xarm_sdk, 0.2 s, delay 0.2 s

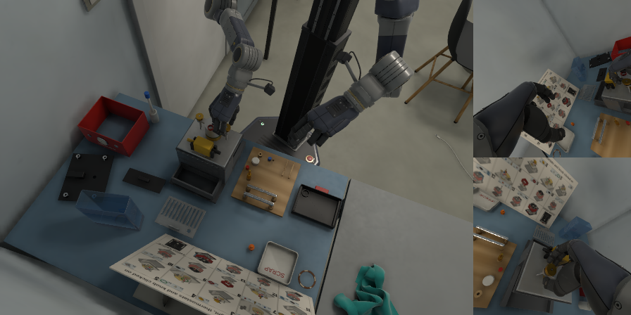R 472 18 222, -1 -1 -100, 99 11 -1, 29, tips 15 24 124, 24 69 125, 6 69 125, -10 41 64, -21 39 59. L 457 271 413, 25 -9 -97, -91 33 -26, 64, tips 15 -7 125, 24 -86 126, 7 -86 126, -10 -41 66, -21 -39 59. Base. Camera 898 404 1068, -38 -30 -88, -67 74 4
right.set_servo_cartesian([472.0, 17.5, 222.5, -179.3, 0.4, 96.1])
right.set_gripper_position(258)
right.move_thumb(14.7, 24.5, 123.8)
right.move_index(23.6, 68.7, 125.0)
right.move_middle(6.4, 68.5, 125.1)
right.move_ring(-9.9, 40.6, 63.6)
right.move_little(-21.4, 39.1, 58.9)
left.set_servo_cartesian([457.1, 270.6, 413.5, -164.8, 0.1, -110.0])
left.set_gripper_position(570)
left.move_thumb(14.8, -7.0, 124.6)
left.move_index(23.7, -86.4, 125.5)
left.move_middle(6.7, -86.4, 125.6)
left.move_ring(-9.8, -40.5, 65.9)
left.move_little(-21.4, -38.7, 59.2)
base.move(0.0, 0.0, 0.0)

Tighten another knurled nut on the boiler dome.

right.set_servo_cartesian([471.9, 15.6, 223.2, -179.7, -0.3, 142.2])
right.set_gripper_position(255)
right.move_thumb(14.0, 25.1, 123.9)
right.move_index(23.6, 68.1, 124.9)
right.move_middle(6.4, 68.4, 125.1)
right.move_ring(-9.9, 40.6, 65.6)
right.move_little(-21.2, 39.2, 59.2)
left.set_servo_cartesian([457.4, 270.2, 413.6, -164.8, 0.1, -110.0])
left.move_thumb(14.8, -6.7, 124.6)
left.move_index(23.7, -86.1, 125.8)
left.move_middle(6.6, -87.0, 125.6)
left.move_ring(-9.9, -40.2, 65.4)
left.move_little(-21.2, -38.6, 59.1)
